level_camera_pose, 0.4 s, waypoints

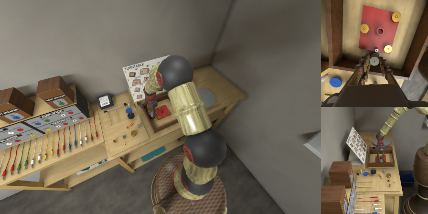R -65 818 538, 1 100 -1, 64 -1 -77, 30. Base. Camera 899, 0 80 59, 100 0 0
R484705385501600499564499423030 B500500500

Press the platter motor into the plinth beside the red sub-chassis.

R484707384501600499564499423022
